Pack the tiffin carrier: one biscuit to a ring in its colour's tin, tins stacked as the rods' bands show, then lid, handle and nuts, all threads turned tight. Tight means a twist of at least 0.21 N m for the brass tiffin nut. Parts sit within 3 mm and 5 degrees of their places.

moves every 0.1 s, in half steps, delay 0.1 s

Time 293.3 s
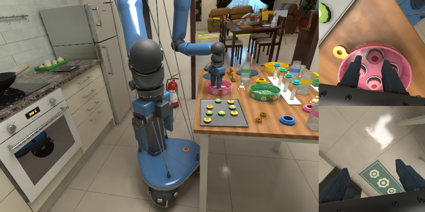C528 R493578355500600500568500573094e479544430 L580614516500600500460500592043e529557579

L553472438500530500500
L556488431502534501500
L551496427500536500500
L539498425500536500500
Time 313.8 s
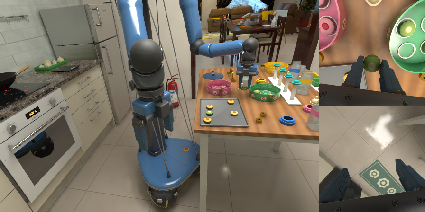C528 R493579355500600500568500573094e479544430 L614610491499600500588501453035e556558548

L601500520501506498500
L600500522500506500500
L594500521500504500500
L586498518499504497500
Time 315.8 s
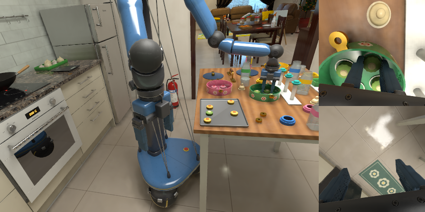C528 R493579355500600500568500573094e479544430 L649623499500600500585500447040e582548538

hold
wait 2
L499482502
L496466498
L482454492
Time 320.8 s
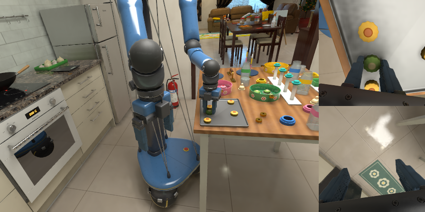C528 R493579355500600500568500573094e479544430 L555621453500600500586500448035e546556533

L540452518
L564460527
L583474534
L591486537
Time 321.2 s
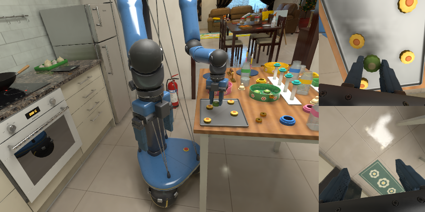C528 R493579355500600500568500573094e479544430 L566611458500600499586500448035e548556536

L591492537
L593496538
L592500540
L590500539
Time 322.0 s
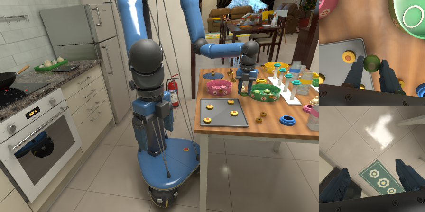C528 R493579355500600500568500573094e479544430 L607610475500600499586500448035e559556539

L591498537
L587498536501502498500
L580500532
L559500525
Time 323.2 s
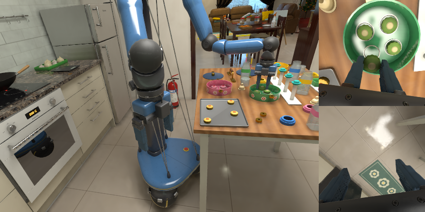C528 R493579355500600500568500573094e479544430 L634611486500600500585500447035e573552537

L498544499
L497548501
L499538502
L500524500500500500508
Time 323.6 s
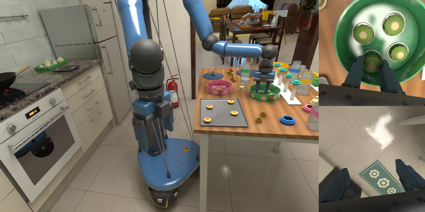C528 R493579355500600500568500573094e479544430 L634621486499600500585501447035e573552536

L500510500
hold
hold
hold
hold
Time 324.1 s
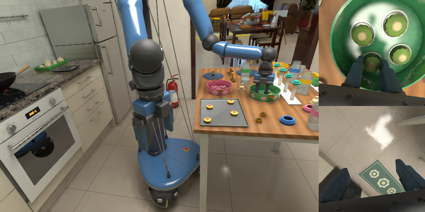C528 R493579355500600500568500573094e479544430 L634623485500600500585500447035e573551536

L500500500
hold
hold
hold
L500484500
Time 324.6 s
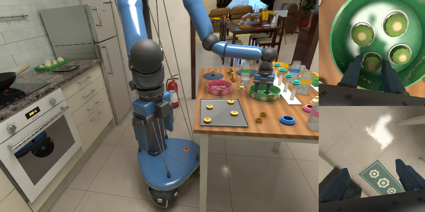C528 R493579355500600500568500573094e479544430 L634623485500600500585500447043e573551536

L497468501
L489454506
L477446511
L454454523
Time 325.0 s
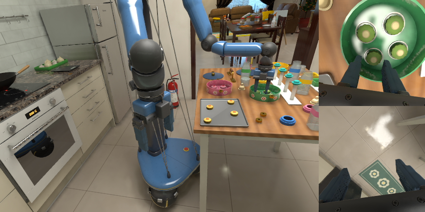C528 R493579355500600500568500573094e479544430 L632615486500600500585500447043e572552537

L433468531
L419484533
L410496527
L407500506
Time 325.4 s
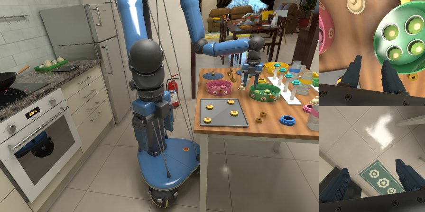C528 R493579355500600500568500573094e479544430 L617609493500600500585500447043e561557545

L411502479
L421502452
L430504437
L443512437
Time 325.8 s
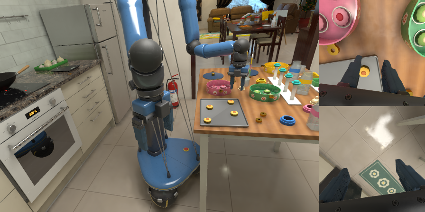C528 R493578355500600500568500573094e479544430 L598609486500600500585500447043e551559551

L454520446
L471526467
L489528486
L497516497
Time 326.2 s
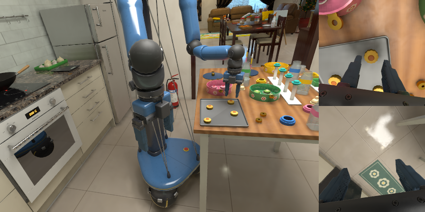C528 R493579355500600500568500573094e479544430 L590614477500600500585500447043e551559547

L500504500
hold
hold
L500510500500498500500
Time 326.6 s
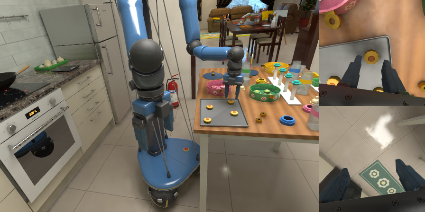C528 R493579355500600500568500573094e479544430 L590616477500600500585500447043e551559546

L499520502
L499524502
L499526502
L500524500
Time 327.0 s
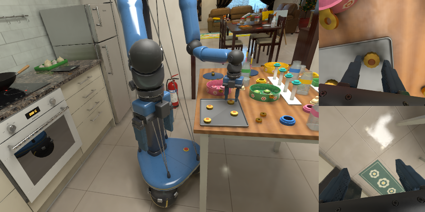C528 R493579355500600500568500573094e479544430 L590620477499600500586501448043e551559547

L500518500
hold
hold
L500500500500500500491
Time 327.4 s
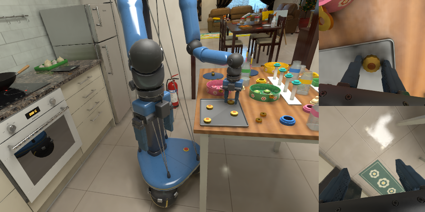C528 R493579355500600500568500573094e479544430 L590623477500600500585500448043e551559546

hold
hold
hold
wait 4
L499480502
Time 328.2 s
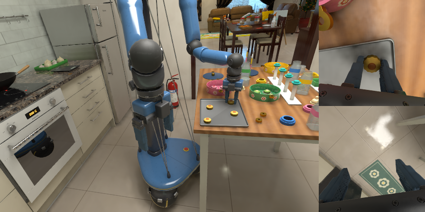C528 R493579355500600500568500573094e479544430 L590623477500600500585500448035e551559546

L499458502
L499434502
L497414505
L493404510498500499500
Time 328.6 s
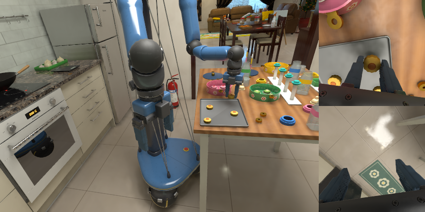C528 R493579355500600500568500573094e479544430 L589612477500600500586500448035e551559547

L490408517
L484434530498500499500
L478464538497500497500
L478484538497500497500
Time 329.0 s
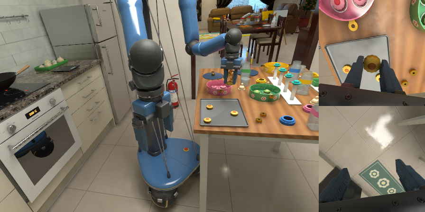C528 R493579355500600500568500573094e479544430 L587595482501600498586498448035e550559549

L481496536496500498500
L488500521
hold
hold
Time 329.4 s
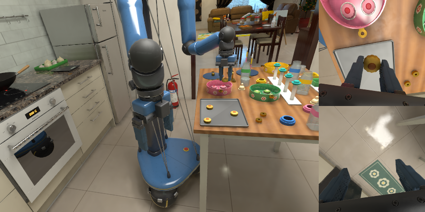C528 R493578355500600500568500573094e479544430 L583594488503600495585495448035e545560557

hold
hold
B499501499
B497504492
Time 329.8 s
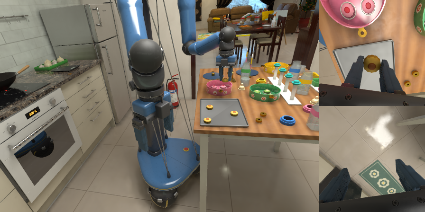C528 R493579355500600500568500573094e479544430 L583594488502600496585496448035e546560557

B494511479
B490520465
B486528452
B483533442
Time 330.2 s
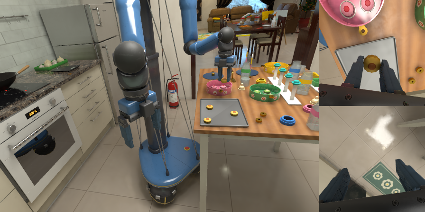C528 R480579361500600501574500568094e474544436 L581594486502600496581496442035e548560559

B481537435
B481540431
L502500501 B481540430
B482538432
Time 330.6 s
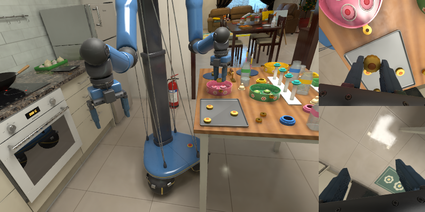C528 R451578387500600500586500551094e461544459 L575594488501600495567496426035e557560564

B484534438
B486529447
B489523458
B492515472
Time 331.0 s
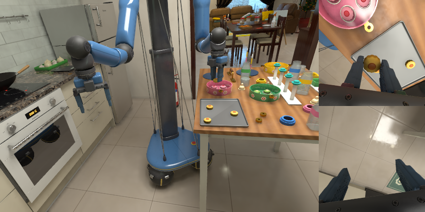C528 R431578412500600500594500535094e453544483 L571594489500600495553496415035e568560568

B496506487
hold
hold
hold
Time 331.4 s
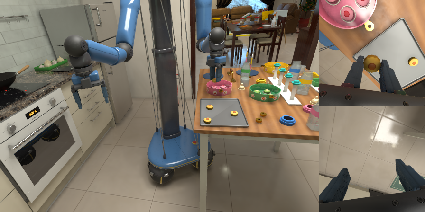C528 R427578417500600500595500531094e451544489 L570594489500600495550496413035e570560568

hold
hold
B500500500
R501504503 L502504501
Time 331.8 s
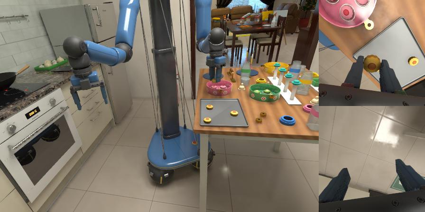C528 R427578417500600500595500531094e451544489 L570594489500600495550496413035e570560568

R498520499e500518500 L498518499e500518500
R497538497e500536500 L496536498e500536500
R499548497e500544500 L498546499e499544502
R500548500e501544503 L502550501e501542503
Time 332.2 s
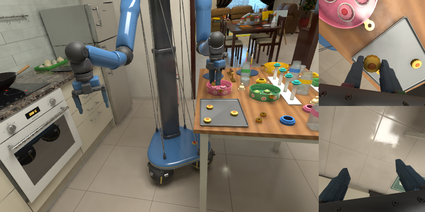C528 R426585417500600500595500531094e451548489 L570600489500600495550496413035e570564568

R501544503e501542503 L502546501e499540502
R501540503e500540500 L501540503e500540500
R502538501e500540500 L500538500e500540500
R500538500e500540500 L500538500e500540500
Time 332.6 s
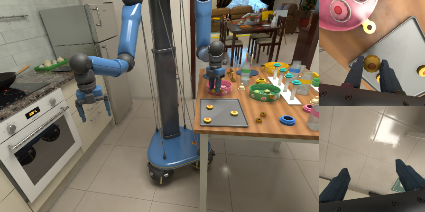C528 R426595417500600500595500531094e451557489 L570610489500600495550496413035e570573568

R500532500e499538497 L500532500e501540498
R500520500e499532497 L500520500e500534496
hold
hold
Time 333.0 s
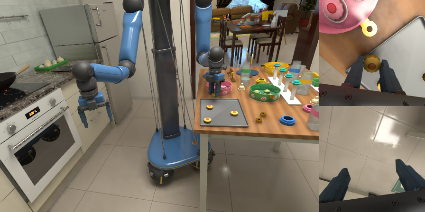C528 R426601417500600500595500531094e451565489 L570616489500600495550496413035e570582568

hold
hold
hold
L500482500497500501500
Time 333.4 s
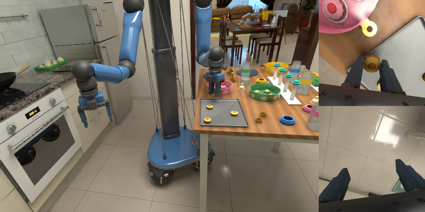C528 R426600417500600500595500531094e451565489 L570616489500600495550496413035e570582568

L503462499491500500500
L511440501481500498500
L521422503472500498500
L533418509469500497500
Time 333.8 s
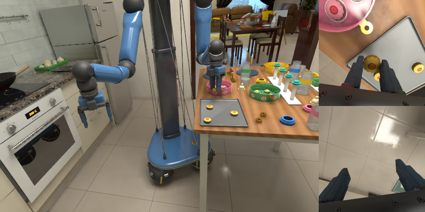C528 R427601417500600500595500531094e451565489 L572606489500599485550486414035e570582569

L551426514472500494500
L569442523477498492500
L581458531484498488500
L591474537491498485500
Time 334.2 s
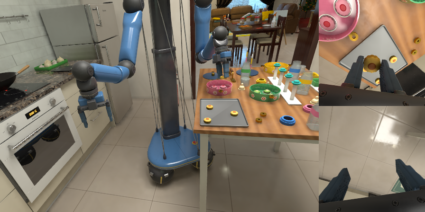C528 R426600417500600500595500531094e451565489 L584591493505594465549467419035e569582576

L598488541499496484500
L601496544503496484500
L602502547507496485500
L600502546509496486500
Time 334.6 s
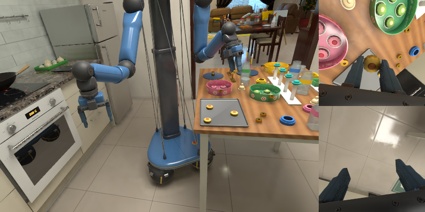C528 R426600417500600500595500531094e451565489 L606588502516592464547461421035e567582580

L600502546510496487500
L598502550511496490500
L597502551511496490500
L597500553511496490500
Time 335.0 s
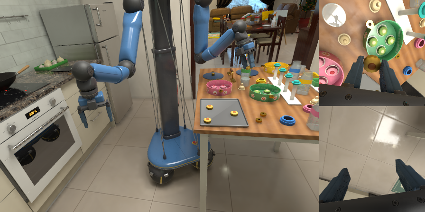C528 R426600417500600500595500531094e451565489 L627588512524593471546463419035e567582575

L595500557512496492500
L592502558513496495500
L591502560512496497500
L590500563512496497500
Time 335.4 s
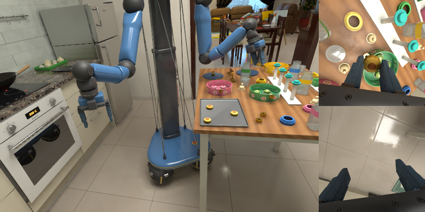C528 R426600417500600500595500531094e451565489 L648588525529593480546468417035e575582569

L587500564511498496500
L586500566510498498500
L585500570511496501500
L582502571511496501500
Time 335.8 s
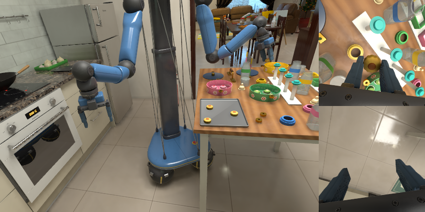C528 R427600417500600500595500531094e451565489 L667588539531594487547473416035e586580567

L581502573510498502500
L578500575511498505500
L575500576510498507500
L572500577507498508500
